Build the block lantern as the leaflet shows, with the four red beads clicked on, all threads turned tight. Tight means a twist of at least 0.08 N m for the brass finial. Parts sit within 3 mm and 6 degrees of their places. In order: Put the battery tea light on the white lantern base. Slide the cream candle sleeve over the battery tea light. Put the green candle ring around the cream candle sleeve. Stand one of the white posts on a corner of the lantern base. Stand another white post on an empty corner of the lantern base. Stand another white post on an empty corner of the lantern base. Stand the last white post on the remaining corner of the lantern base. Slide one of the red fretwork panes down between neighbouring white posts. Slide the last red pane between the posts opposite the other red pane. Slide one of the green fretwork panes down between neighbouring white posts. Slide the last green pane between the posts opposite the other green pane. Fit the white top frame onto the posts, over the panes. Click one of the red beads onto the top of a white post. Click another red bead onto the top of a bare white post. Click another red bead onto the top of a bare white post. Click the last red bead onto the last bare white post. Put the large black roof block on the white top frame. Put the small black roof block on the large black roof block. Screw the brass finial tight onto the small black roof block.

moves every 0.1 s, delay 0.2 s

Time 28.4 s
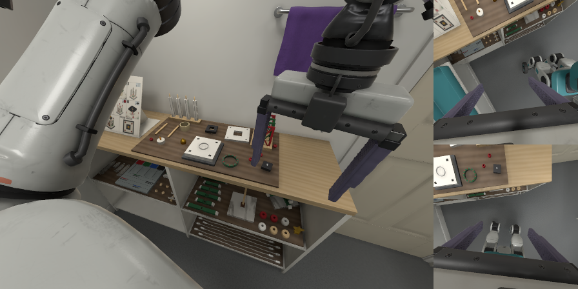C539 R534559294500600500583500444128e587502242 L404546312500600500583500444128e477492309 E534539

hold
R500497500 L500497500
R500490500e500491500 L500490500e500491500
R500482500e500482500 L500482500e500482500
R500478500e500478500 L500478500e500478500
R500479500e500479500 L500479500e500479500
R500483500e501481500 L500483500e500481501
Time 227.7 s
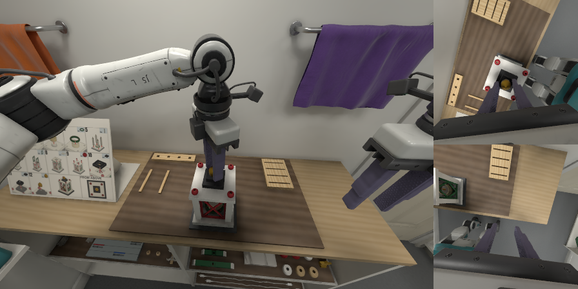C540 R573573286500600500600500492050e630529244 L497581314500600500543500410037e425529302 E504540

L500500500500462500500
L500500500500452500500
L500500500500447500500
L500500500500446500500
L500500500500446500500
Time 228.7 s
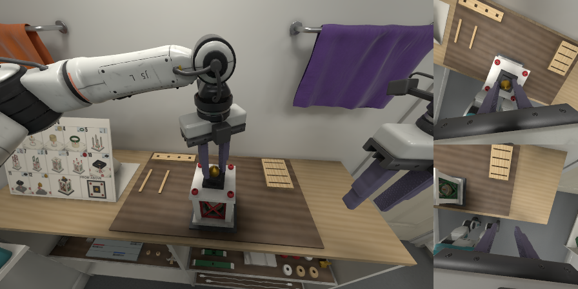C540 R573573286500600500600500492050e630529244 L497581314500600500585500553037e424525302 E504540

L500500500500446500500
L500500500500446500500
L500500500500446500500e500491498
L500500500500446500500
L500500500500446500500
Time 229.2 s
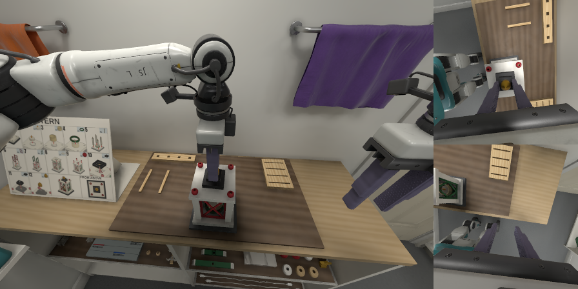C540 R573573286500600500600500492050e630529244 L497581314500600500498500600037e424522301 E504540

L500500500500446500500
L500500500500446500500
L500500500500446500500e500488496
L500500500500446500500
L501499500500446500500
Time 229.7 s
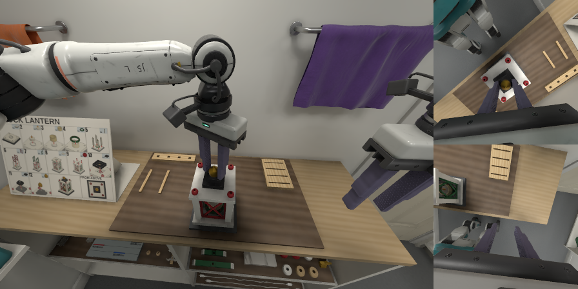C540 R573574286500600500600500492050e630529244 L497581314500600500413500549037e424517300 E504540

L500500500500446500500
L500500500500446500500
L500500500500446500500
L500500500500448500500
L500500500500457501500
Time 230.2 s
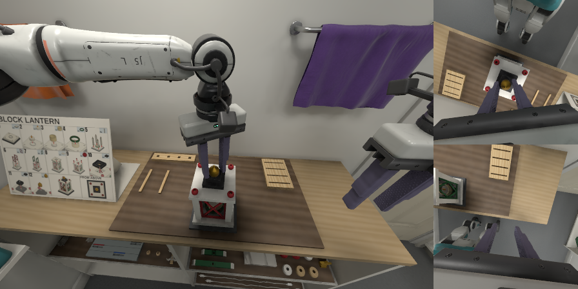C540 R573573286500600500600500492050e630529244 L498581314500600500413500451037e424511298 E504540

L500500500500469500463
L500500500500484500500
L500500500500495500500
L500500500
hold
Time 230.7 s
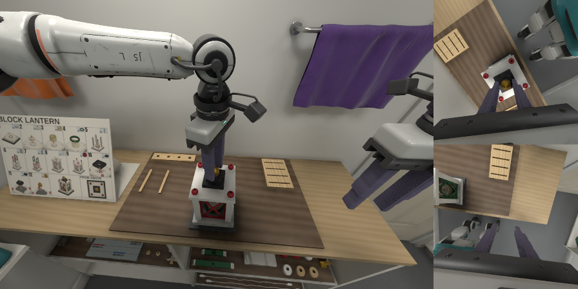C540 R573573286500600500600500492050e630529244 L498581314500600500455500411028e425508296 E504540

hold
L500500500500502500500
L500500500500512500500
L500500500500524500500
L500500500500537500500
L500500500500548500500e499507503
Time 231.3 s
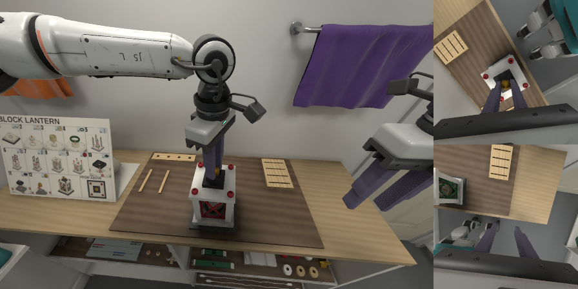C540 R573573286500600500600500492050e630529244 L497581314500600500449500414026e424508296 E504540

L500500500500553500500
L500500500500554500500
L500500500500554500500
L500500500500554500500
L500500500500555500500
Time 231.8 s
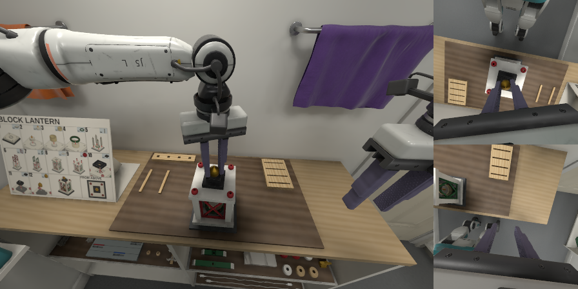C540 R573574286500600500600500492050e630530244 L498581314500600500401500485026e424513298 E504540

L500500500500555500500
L500500500500554500500
L500500500500554500500e500504501
L500500500500554500500
L500500500500554500500
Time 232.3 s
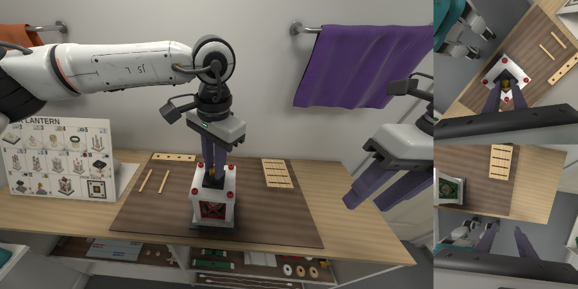C540 R573574286500600500600500492050e630530244 L497581314500600500437500578026e424519300 E504540

L500500500500554500500
L500500500500554500500
L500500500500554500500
L500500500500554500500
L500500500500555500500
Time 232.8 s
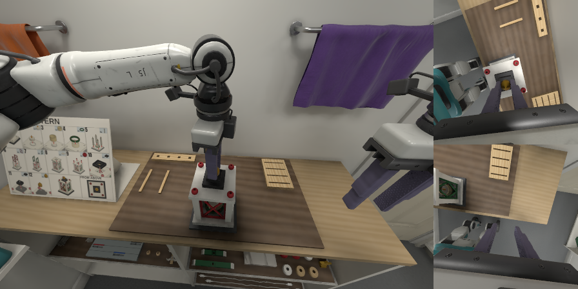C540 R573573286500600500600500492050e630529244 L498581314500600500534500594026e424522301 E504540

L500500500500555500500
L500500500500554501500
L500500500500554501500e503502501
L500500500500554500500
L500500500500554500500
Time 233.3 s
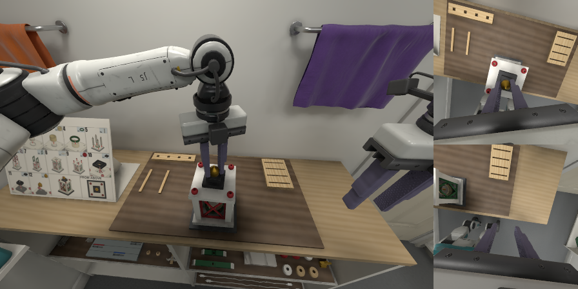C540 R573573286500600500600500492050e630529244 L498581314500600500598500519026e424526302 E504540

L500500500500554500500
L501500500500553500500
L500500500500543500500
L500500500500530500500
L500500500500516500500
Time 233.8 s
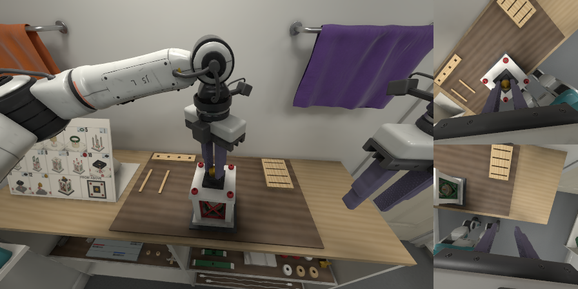C540 R573573286500600500600500492050e630530244 L498581314500600500567500426026e425529302 E504540

L500500500500506500500
hold
hold
L500500500500499500510
hold
